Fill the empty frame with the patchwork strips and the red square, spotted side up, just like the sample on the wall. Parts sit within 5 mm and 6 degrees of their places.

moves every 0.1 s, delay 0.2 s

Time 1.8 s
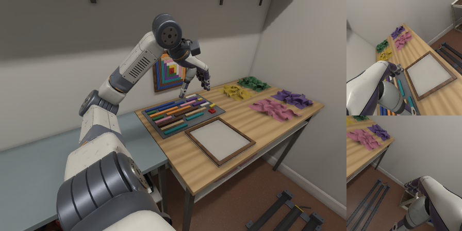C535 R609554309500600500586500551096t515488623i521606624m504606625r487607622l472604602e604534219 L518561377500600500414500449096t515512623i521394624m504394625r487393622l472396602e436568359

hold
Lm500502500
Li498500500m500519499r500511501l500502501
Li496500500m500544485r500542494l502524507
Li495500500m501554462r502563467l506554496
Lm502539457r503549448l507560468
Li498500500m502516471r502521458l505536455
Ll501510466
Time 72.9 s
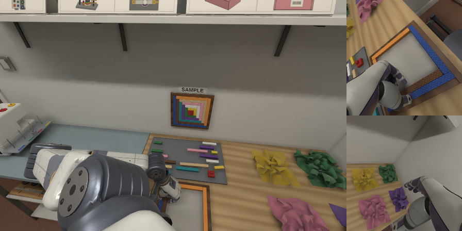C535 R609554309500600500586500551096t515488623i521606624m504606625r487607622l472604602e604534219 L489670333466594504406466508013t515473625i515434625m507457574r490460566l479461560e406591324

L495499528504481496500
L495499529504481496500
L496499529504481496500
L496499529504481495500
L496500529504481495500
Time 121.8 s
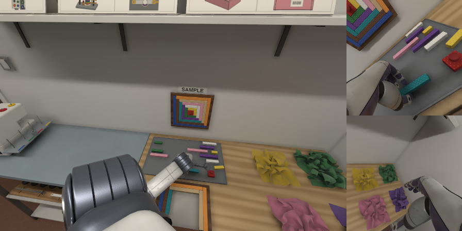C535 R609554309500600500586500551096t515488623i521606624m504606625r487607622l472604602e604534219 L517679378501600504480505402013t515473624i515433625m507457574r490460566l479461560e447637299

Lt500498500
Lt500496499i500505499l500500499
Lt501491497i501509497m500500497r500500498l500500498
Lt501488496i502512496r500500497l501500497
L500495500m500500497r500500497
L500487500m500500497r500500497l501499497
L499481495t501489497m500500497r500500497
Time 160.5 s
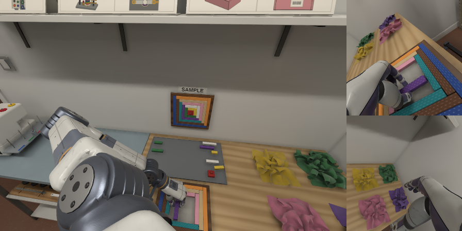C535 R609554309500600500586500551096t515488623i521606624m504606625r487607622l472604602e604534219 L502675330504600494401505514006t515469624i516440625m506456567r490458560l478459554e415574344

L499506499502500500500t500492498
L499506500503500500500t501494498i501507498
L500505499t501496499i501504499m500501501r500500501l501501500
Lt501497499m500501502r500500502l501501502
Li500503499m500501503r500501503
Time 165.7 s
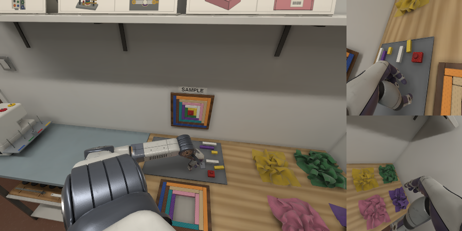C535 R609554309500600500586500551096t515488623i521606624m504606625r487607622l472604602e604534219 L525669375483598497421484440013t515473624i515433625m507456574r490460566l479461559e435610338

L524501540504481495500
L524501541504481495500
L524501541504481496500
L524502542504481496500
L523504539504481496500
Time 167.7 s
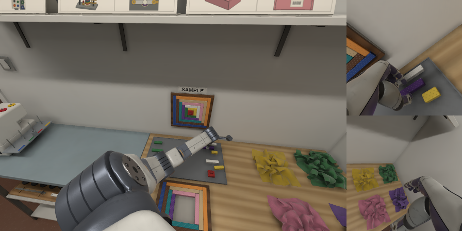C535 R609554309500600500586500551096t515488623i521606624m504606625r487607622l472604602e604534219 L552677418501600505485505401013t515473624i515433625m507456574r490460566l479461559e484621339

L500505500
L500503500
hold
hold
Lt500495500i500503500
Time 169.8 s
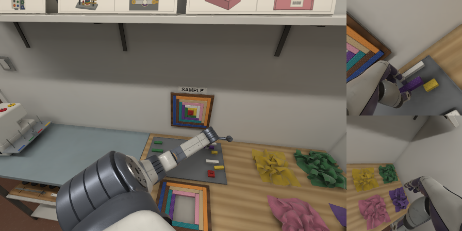C535 R609554309500600500586500551096t515488623i521606624m504606625r487607622l472604602e604534219 L548670409501600505485505401004t515466624i516438625m507456566r490460559l479461553e476623336

L478499450
L478500449m500499499r499499499l500499499
L478500450
L478500450499499499500
L478501449r500498499e468503475
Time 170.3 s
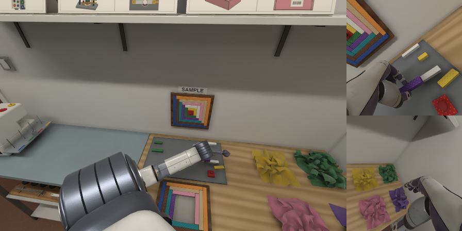C535 R609554309500600500586500551096t515488623i521606624m504606625r487607622l472604602e604534219 L537669385503600505485505401004t515466624i516438625m507456563r490459557l478459552e457629326

L478501449
L478501450
L478501449
L478502449500500499500
L478502450e471494470
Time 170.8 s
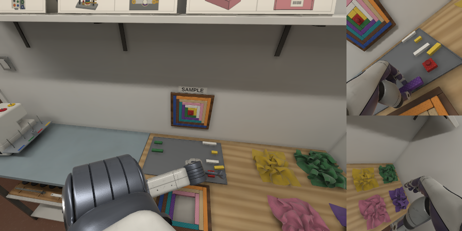C535 R609554309500600500586500551096t515488623i521606624m504606625r487607622l472604602e604534219 L525669359504600505486505401004t515466624i516438625m507455563r490457556l478459551e440631312

L478502450e472491471
L479502452499500500500
L481503455
L483505461499500499500
L487507472
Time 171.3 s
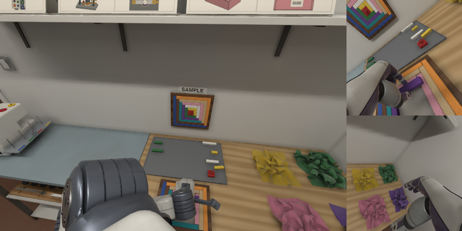C535 R609554309500600500586500551096t515488623i521606624m504606625r487607622l472604602e604534219 L514670333505600504486505401004t515466624i516438625m507455563r490457556l478459551e426627296

L491509481
L496506491
hold
hold
hold
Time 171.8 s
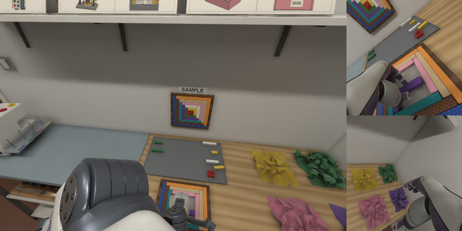C535 R609554309500600500586500551096t515488623i521606624m504606625r487607622l472604602e604534219 L509673322506600504486505401004t515466624i516438625m507455563r490457556l478459551e419624286

L500501500
L500503500
L500505499
L500506499e500500503
L500505500
L499503501
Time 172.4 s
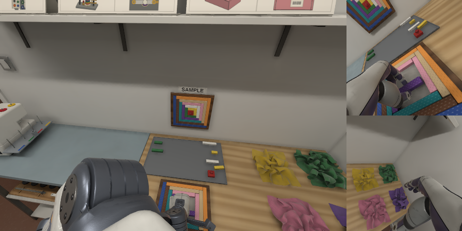C535 R609554309500600500586500551096t515488623i521606624m504606625r487607622l472604602e604534219 L509674322506600504486505401004t515466624i516438625m507455563r490457556l478459551e419624286

L499502501500500501500
L500504500500500502500
L501505499500500503500
L501506500500500503500
L501506500501500503500
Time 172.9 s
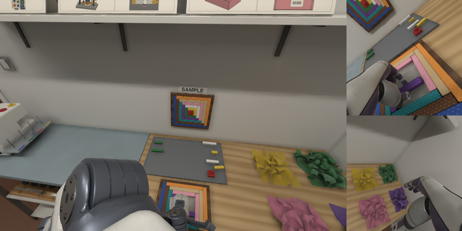C535 R609554309500600500586500551096t515488623i521606624m504606625r487607622l472604602e604534219 L509676322504600504486504401004t515466624i516438625m507455563r490457556l478459551e419624287

L501505500
L500502500500500501500
hold
L500500500
hold
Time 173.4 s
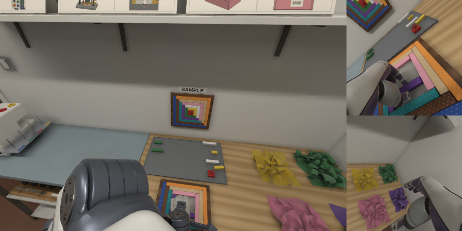C535 R609554309500600500586500551096t515488623i521606624m504606625r487607622l472604602e604534219 L509678322501600504486504401004t515466624i516438625m507455563r490457556l478459551e421626286

Lt501494498i500506498
Lt500499500i500500501
Lt500502500i500498500
Lt500503500i500497500
Lt500503500
hold
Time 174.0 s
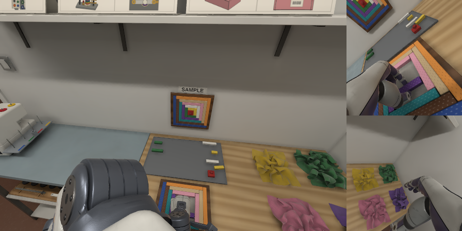C535 R609554309500600500586500551096t515488623i521606624m504606625r487607622l472604602e604534219 L509678322501600504486504401006t515467624i516436626m507455563r490457556l478459551e421626287

Lt500503500m500501505r500502504l500500503
Lt500503500m500501506r500501504l500501503
L500500501496500501500m499500506r500502507l501502506
L500499502489500502500i500499500m499502504
L500497504484500502500t500501500m500501504r500500503l500500503
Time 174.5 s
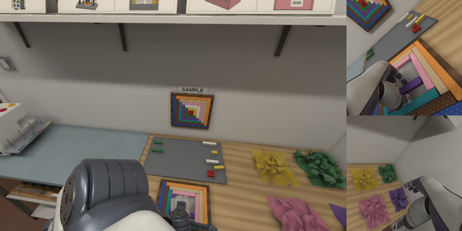C535 R609554309500600500586500551096t515488623i521606624m504606625r487607622l472604602e604534219 L509678322500600504486504401012t515472624i515434625m507456568r490459559l478459554e421626287

L501496504482500502500r500500502l500500502
L501497503481501502500m500500502r500500502
L500498502481501503500m500499502
L499498498485500502500r500500501
L499498491492500501500r500500501l500500501
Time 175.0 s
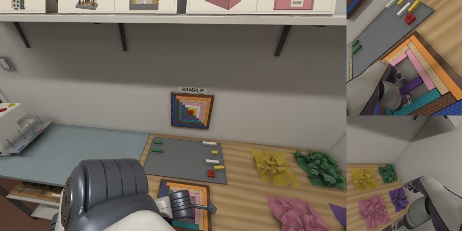C535 R609554309500600500586500551096t515488623i521606624m504606625r487607622l472604602e604534219 L509677322496597475485475404012t515472624i515433625m507458572r490460565l479461559e424627292

L499499486e498499497
L498500486
L498500490
hold
hold
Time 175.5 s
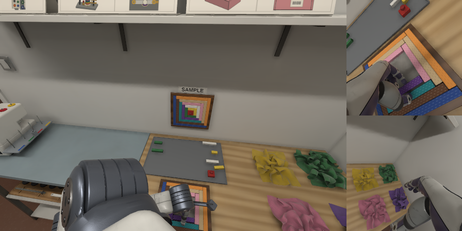C535 R609554309500600500586500551096t515488623i521606624m504606625r487607622l472604602e604534219 L508677317495594465486465407013t515473624i515433625m507457574r490460566l478461560e425627294

hold
L501500504
L501500507
L501497507
L500493504
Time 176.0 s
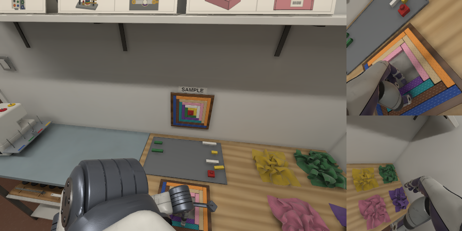C535 R609554309500600500586500551096t515488623i521606624m504606625r487607622l472604602e604534219 L508676317495594465486465407013t515473624i515433625m507457574r490460566l478461560e425627293

L500486501
L501483501
L504486507502500500500
L507492515503500500500
L512496526503500500500
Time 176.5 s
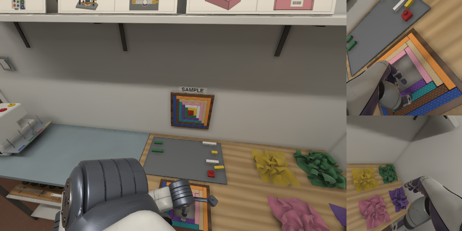C535 R609554309500600500586500551096t515488623i521606624m504606625r487607622l472604602e604534219 L508671319495594465486465407013t515473624i515433625m507457574r490460566l478461560e426628295

L516497535504500500500
L520498543505500499500e521505527
L522499548505500499500e523503530
L522499551505500499500
L523499551505500499500
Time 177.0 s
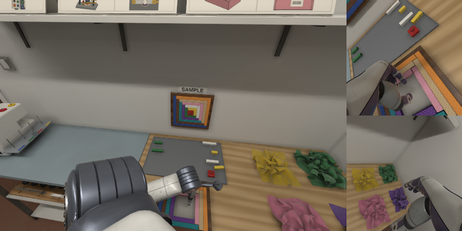C535 R609554309500600500586500551096t515488623i521606624m504606625r487607622l472604602e604534219 L516669336496596472486472405013t515473624i515433625m507457574r490460566l478461560e433630304

L523499550506500499500
L523499550506500499500
L523500550506500499500
L523500550506500499500
L523500550505500499500
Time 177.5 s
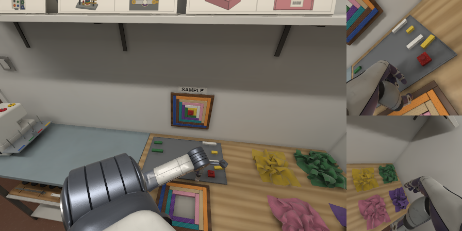C535 R609554309500600500586500551096t515488623i521606624m504606625r487607622l472604602e604534219 L528669362497598481485480403013t515473624i515433625m507457574r490460566l478461560e447631318

L522500550505500499500
L523500550506500499500e528491523
L523500550506500499500
L522500550506500499500
L523501550506500499500
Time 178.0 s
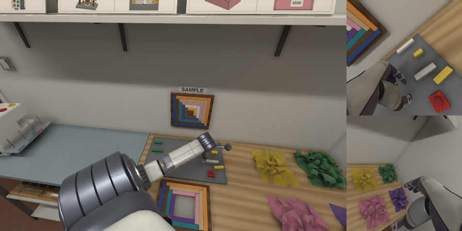C535 R609554309500600500586500551096t515488623i521606624m504606625r487607622l472604602e604534219 L541669389498599489485489402013t515473624i515433625m507457574r490460566l478461560e462628330

L524502550506500499500
L523503549506500499500
L521505544506500499500
L518507538506500499500
L514511528505500499500
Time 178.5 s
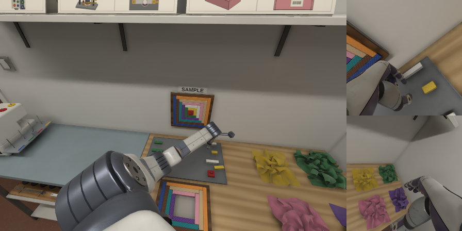C535 R609554309500600500586500551096t515488623i521606624m504606625r487607622l472604602e604534219 L552670415499600498485498401013t515473624i515433625m507457574r490460566l478461560e481621339

L510514519504500499500
L505511509
hold
hold
hold
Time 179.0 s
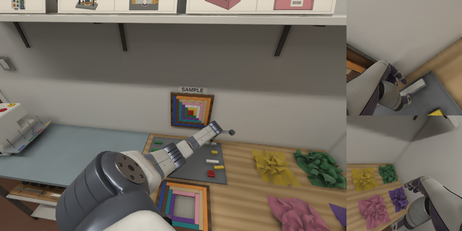C535 R609554309500600500586500551096t515488623i521606624m504606625r487607622l472604602e604534219 L558674426500600504485504401013t515473624i515433625m507457574r490460566l478461560e494614343

L500501500501500500500
L501503501503500500500
L501505501504500499500
L500506500504500499500
L499506499
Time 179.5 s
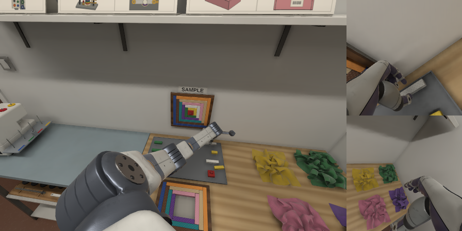C535 R609554309500600500586500551096t515488623i521606624m504606625r487607622l472604602e604534219 L558675426501600507485507401013t515473624i515433625m507457574r490460566l478461560e494614342

L499506498
L500506499
L500506499
L500505499
hold
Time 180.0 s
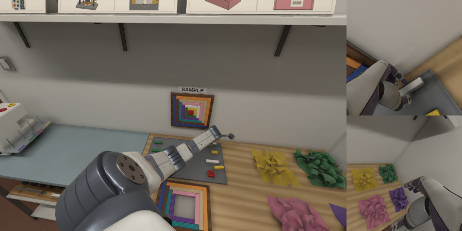C535 R609554309500600500586500551096t515488623i521606624m504606625r487607622l472604602e604534219 L558678426501600509485509402013t515473624i515433625m507457574r490460566l478461560e494615341

hold
hold
Lt500496500i500504500
hold
Li500505500
Lt500497500i500504500
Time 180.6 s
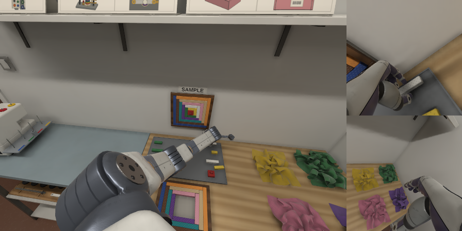C535 R609554309500600500586500551096t515488623i521606624m504606625r487607622l472604602e604534219 L558679426501600509485509402010t515471624i515435625m507457574r490460566l478461560e494616341

Li500504499l501500499
Lt501492498i501508497m500500498r500500497l501500497
Lt501488496i502512496m500500497
Li502510497m500500497r500500497l501500497
L500496500i502511497m500500497r500500497l500500498
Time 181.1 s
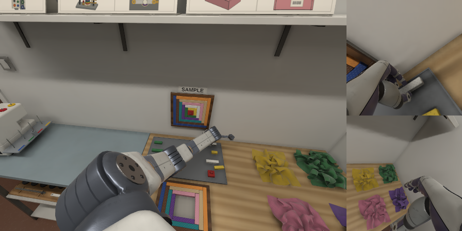C535 R609554309500600500586500551096t515488623i521606624m504606625r487607622l472604602e604534219 L558679426501600509485509402005t515468624i516439625m507456573r490460564l479461558e494616341

L500489500m500500497r500500497l500500498
L499483498500502500500m500500497r500500497l500500498
L496481491500506500500m500500497r500500497l501499498
L491483483500511501500
L487488473500516501500m500500497r500499498l500499498
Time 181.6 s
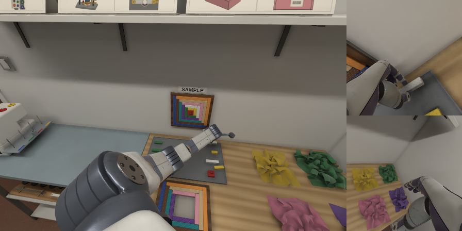C535 R609554309500600500586500551096t515488623i521606624m504606625r487607622l472604602e604534219 L558674425502600509483510402004t515467624i516439625m507456568r490460560l479461554e492616341

L484493465500519501500e447509496
L481497458500520501500e443505496
L480498455500520501500m500499498r499499498l500499499
L480499454499519501500
L480499454499519501500
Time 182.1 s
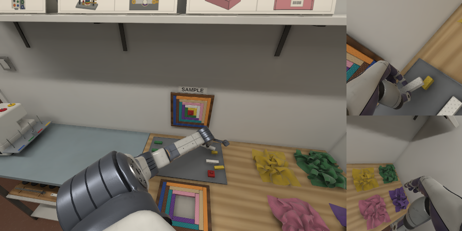C535 R609554309500600500586500551096t515488623i521606624m504606625r487607622l472604602e604534219 L550669408502599510455510412004t515467624i516439625m507456564r490459557l479459552e469621339

L480500454499520501500r500498499
L479500455499520501500
L479500455499520500500
L479501455499520500500
L480501454499520501500
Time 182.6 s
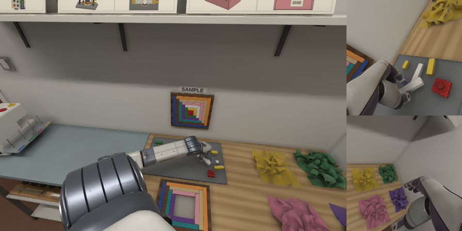C535 R609554309500600500586500551096t515488623i521606624m504606625r487607622l472604602e604534219 L539669385503600509427509432005t515467624i516439625m507455563r490457556l478458551e444617337

L480500455500519501500
L480501455500519501500
L479501455499519501500
L479501454499520501500
L479501455499520501500
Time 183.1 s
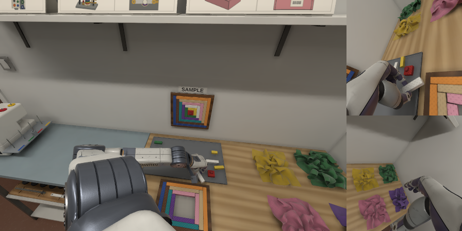C535 R609554309500600500586500551096t515488623i521606624m504606625r487607622l472604602e604534219 L529669361505600508408508461005t515467624i516439625m507455563r490457556l478458551e426604337

L480502455500519501500
L481503457500519501500
L483504461500519501500
L485505468499519501500
L489507477499515501500
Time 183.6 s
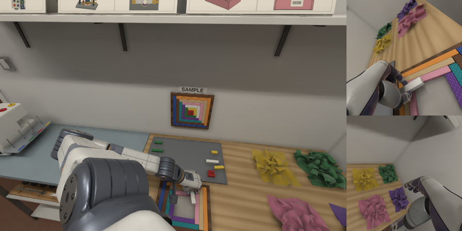C535 R609554309500600500586500551096t515488623i521606624m504606625r487607622l472604602e604534219 L518670338506600507400506495005t515467624i516439625m507455563r490457556l478458551e417590339

L493507487500510501500
L497505494500505501500
hold
hold
hold
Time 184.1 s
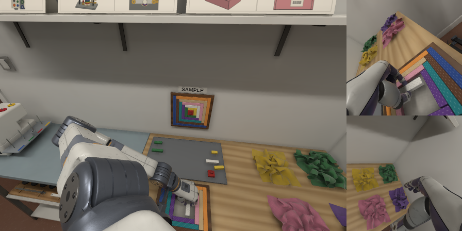C535 R609554309500600500586500551096t515488623i521606624m504606625r487607622l472604602e604534219 L514673330505600505401504514005t515467624i516439625m507455563r490457556l478458551e418583344

L500501500t502489497
L500503500499499500500
L501505500
L501506500499499500500
L500504499
L499503499
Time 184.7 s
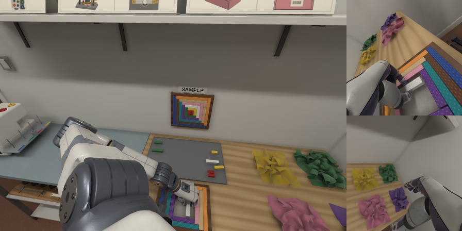C535 R609554309500600500586500551096t515488623i521606624m504606625r487607622l472604602e604534219 L514674330505600504401504513005t516467624i516439625m507455563r490457556l478458551e419584344

L500503499499500500500
L500505500497500500500
L500506501497500500500
L500506501497500500500
L500505501497500500500
